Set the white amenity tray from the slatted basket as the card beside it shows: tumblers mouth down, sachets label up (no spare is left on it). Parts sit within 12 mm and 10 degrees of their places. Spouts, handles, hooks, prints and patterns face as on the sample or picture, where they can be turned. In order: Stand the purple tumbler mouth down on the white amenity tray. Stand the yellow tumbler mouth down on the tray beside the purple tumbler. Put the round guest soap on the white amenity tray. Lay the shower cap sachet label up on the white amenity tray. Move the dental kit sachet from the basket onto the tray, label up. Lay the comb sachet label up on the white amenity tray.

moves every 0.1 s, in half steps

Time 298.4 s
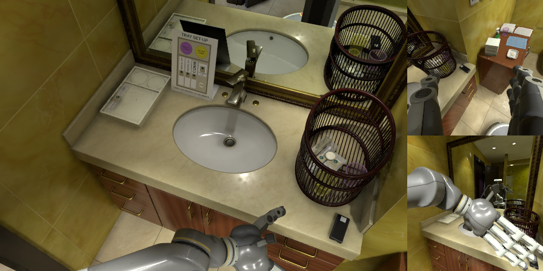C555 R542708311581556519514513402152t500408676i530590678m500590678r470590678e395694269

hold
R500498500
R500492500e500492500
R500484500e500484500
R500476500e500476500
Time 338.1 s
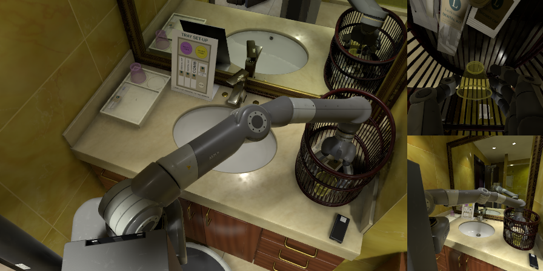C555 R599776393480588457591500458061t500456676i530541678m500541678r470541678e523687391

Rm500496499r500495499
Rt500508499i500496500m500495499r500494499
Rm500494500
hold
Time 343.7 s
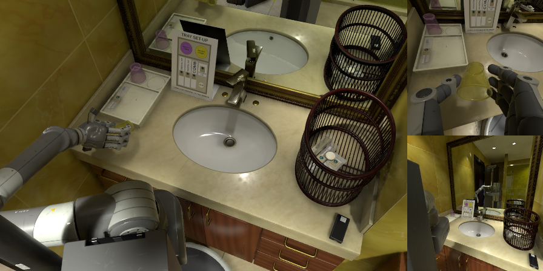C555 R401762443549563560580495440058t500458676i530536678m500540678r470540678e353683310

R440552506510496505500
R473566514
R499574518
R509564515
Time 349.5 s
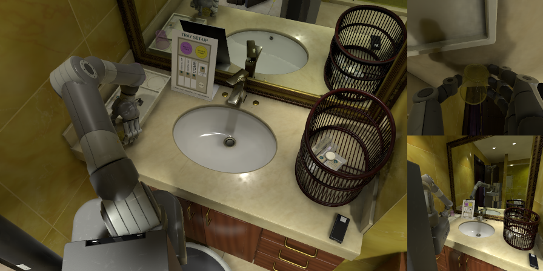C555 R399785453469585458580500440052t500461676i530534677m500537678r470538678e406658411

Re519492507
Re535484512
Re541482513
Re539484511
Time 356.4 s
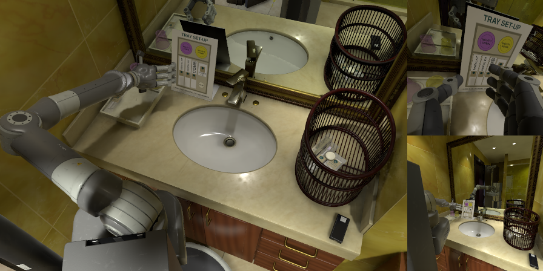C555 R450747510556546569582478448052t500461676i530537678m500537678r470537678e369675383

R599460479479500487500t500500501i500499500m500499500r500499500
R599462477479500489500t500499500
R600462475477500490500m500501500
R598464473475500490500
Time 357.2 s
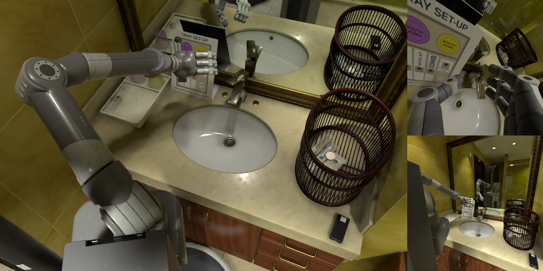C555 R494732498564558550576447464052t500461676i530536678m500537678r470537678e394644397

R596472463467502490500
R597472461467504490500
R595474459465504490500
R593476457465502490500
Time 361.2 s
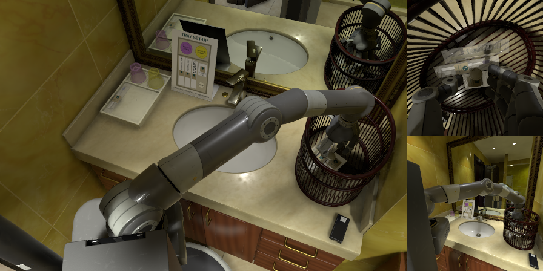C555 R611774424500600500588500548052t500461676i530536678m500537678r470537678e527672383

R502520502
R504536500
R504540500
R502532500
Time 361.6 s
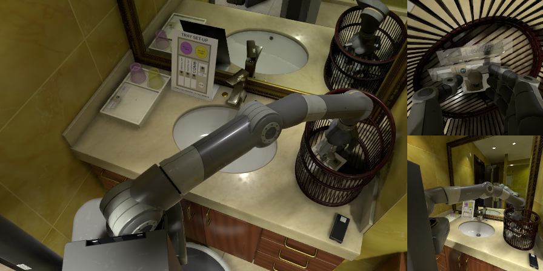C555 R612780424500600500588500548052t500461676i530536678m500537678r470537678e528678383

R500518500
hold
hold
Rt500505500i500496500m500495500r500495500
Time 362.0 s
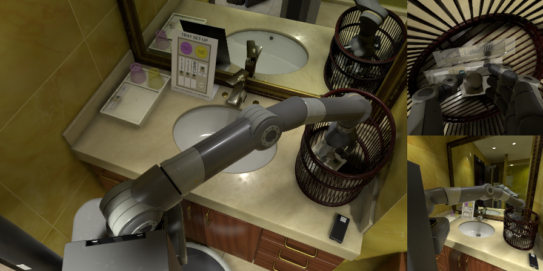C555 R612783424500600500588500548052t500461676i530536678m500537678r470536678e529680383

Rt500512500i500489500m500488500r500488500
Ri500489500r500488500
Rt500501500i500501500m500500501r500499500
Rt500504499i500499500m500498500r500498500
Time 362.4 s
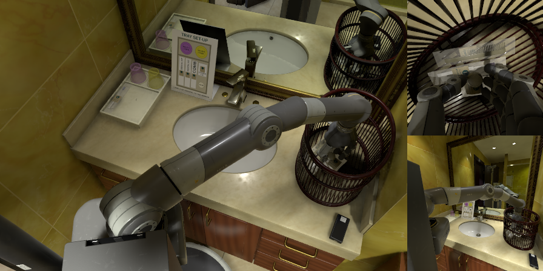C555 R612783424500600500588500548037t500469676i530529678m500529678r470527678e529680383

Rt500506499i500498500m500497499r500498499
R500496500t500506499
R500482500
R500468500t500504499i500498500m500496499
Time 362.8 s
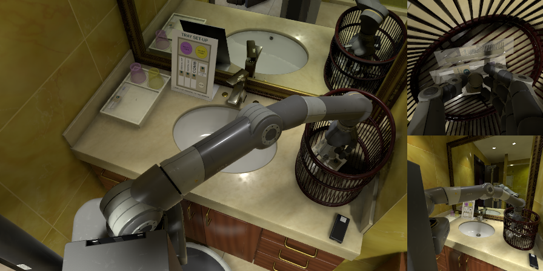C555 R612780424500600500588500548033t500472675i530526678m500529678r470525677e528679383

R500464500r500499500
R498470500
R498484498m500495499
Rr500499500
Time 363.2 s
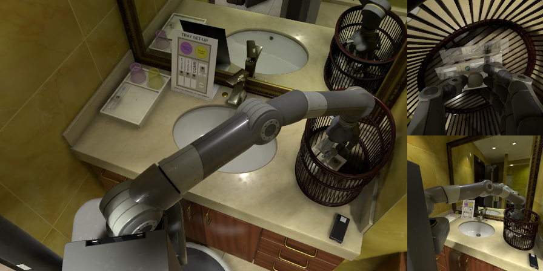C555 R612775424500600500588500548033t500472675i530525678m500529678r470524677e528674383

R500500500
hold
R500494500
R502472500
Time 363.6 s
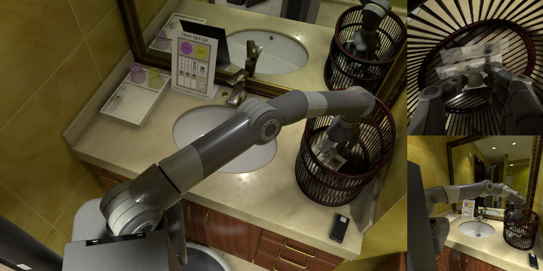C555 R612774424500600500588500548033t500472675i530525678m500529678r470523677e528674383

R502446498
R502420498
R502402498
R504392498
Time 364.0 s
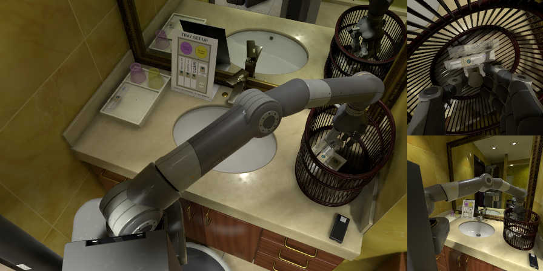C555 R613756424500600500588500548033t500472675i530525678m500529678r470523677e526664382

R502392498
R502392500
R500392500
R492392501502498500500
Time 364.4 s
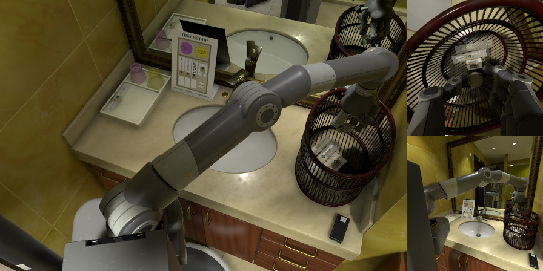C555 R613732424500600501588499548033t500472675i530525678m500529678r470523677e524655380

R480400503506496500500
R463426509514494501500
R451450514518494501500
R443466514520492501500
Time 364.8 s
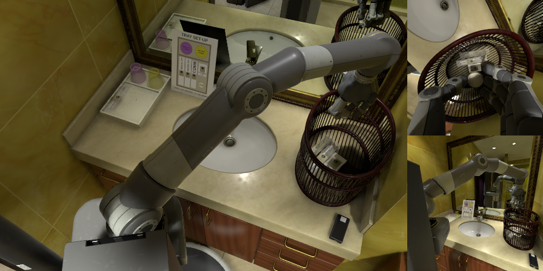C555 R605717426501599512585493552033t500472675i530525678m500529678r470523677e517637377

R433484517526490500500
R425498517528490498500
R419502518530488498500
R413504522534486500500
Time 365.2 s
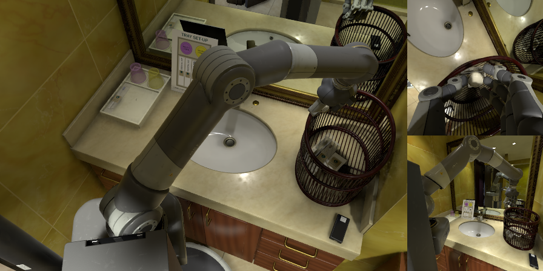C555 R588716431500594534580480556033t500472675i530525678m500529678r470523677e505619369

R409508523536486499500
R409510521534488500500
R403510523534486500500
R400512527532484502500
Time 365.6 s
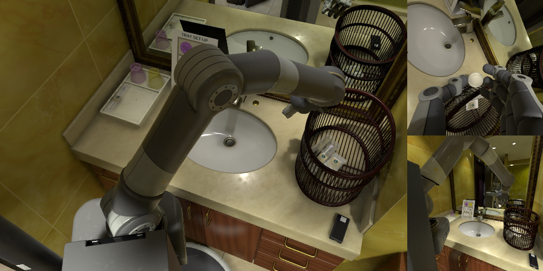C555 R567718437497582557574464557033t500472675i530525678m500529678r470523677e498608357

R400516527528484502500
R400518527526484502500e492488478
R398520529522482502500
R398520531516482505500
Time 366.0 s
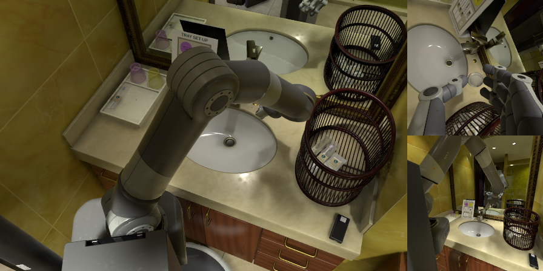C555 R544722443488571569567454559033t500472675i530525678m500529678r470523677e495605352

R400522531512484505500
R400524529510482503500
R400526529506482504500
R400526531502482504500
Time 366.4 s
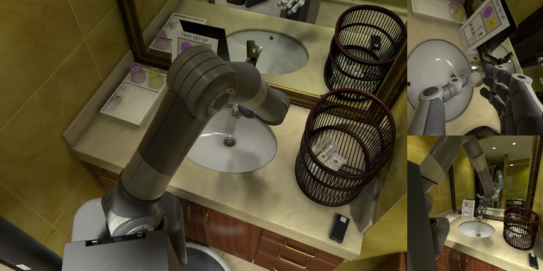C555 R522727450477566571560452564033t500472675i530525678m500529678r470523677e495605353

R400526531498482504500
R402528531498482504500
R400528531496482502500
R402530531494484500500
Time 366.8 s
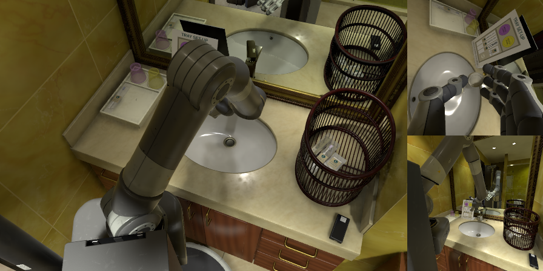C555 R500733457467567566552455572033t500472675i530525678m500529678r470523677e495607359

R402530531492484499500
R402530529490484495500
R402532531489484493500
R400532531487484491500
